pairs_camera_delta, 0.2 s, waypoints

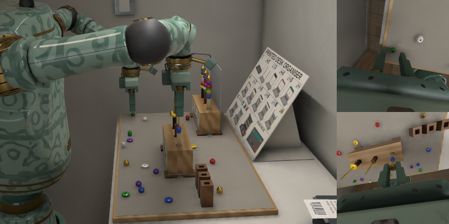R 29 -4 1228, 1 94 34, 8 34 -94, 15. L -135 -21 1704, 1 94 35, 8 34 -94, 32. Camera 1412, -1 -94 -34

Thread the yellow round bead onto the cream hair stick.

R: position x=+0 y=+19 z=+7 rotation rx=+0.0 ry=+0.0 rz=-0.1 grip=-15 | L: position x=+0 y=+15 z=+4
